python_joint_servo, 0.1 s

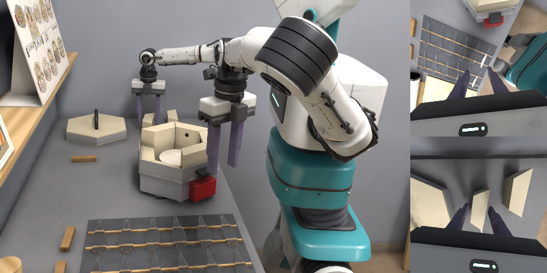R joints 90 53 -102 45 -81 81 -99, 544 -537 907, -1 0 -100, -100 -2 1, 58. L joints 138 41 -111 134 -55 77 32, 278 140 1077, 0 0 -100, -77 -64 0, 53. Torso joints 391. Base. Camera 342 937 1493, -2 -92 -40, -100 -1 7
right.servo_j([1.565, 0.918, -1.788, 0.789, -1.416, 1.417, -1.727])
right.gripper.move(0.058)
left.servo_j([2.409, 0.716, -1.934, 2.332, -0.960, 1.337, 0.554])
left.gripper.move(0.053)
torso.move(0.391)
base.move(0.000, 0.000, 0.000)

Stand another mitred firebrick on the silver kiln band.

right.servo_j([1.566, 0.916, -1.789, 0.790, -1.418, 1.418, -1.724])
right.gripper.move(0.018)
